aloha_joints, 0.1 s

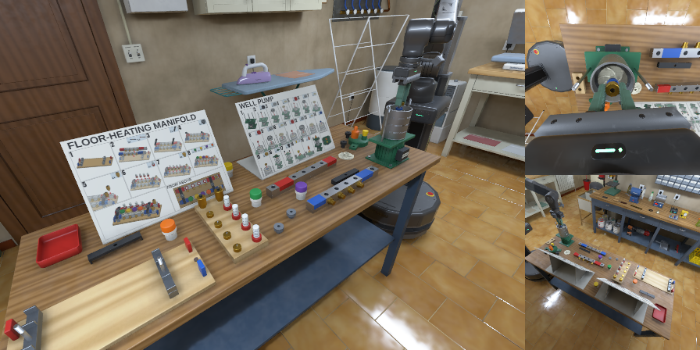R joints -15 43 67 0 70 -70, 639 87 1022, 0 0 -100, 100 -8 0, 24. Torso joints 486. Base. Camera 1655 383 1297, -59 -61 -52, -70 71 -4
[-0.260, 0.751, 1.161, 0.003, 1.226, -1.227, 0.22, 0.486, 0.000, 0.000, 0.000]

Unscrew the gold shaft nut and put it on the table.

[-0.255, 0.744, 1.142, 0.003, 1.253, -1.229, 0.00, 0.486, 0.000, 0.000, 0.000]
